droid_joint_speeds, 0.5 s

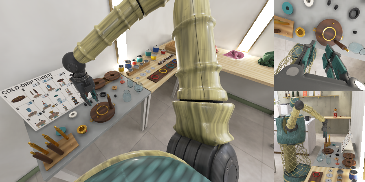R joints 142 30 39 124 -58 -56 56, 591 -116 224, 1 -1 -100, 12 -99 1, 32. Torso joints 575. Camera 114 -54 669, 56 -47 -68, -64 -77 0

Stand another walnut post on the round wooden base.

[-0.08, -0.41, 0.25, -0.05, 0.13, 0.12, 0.32, 0.71, 0.000]
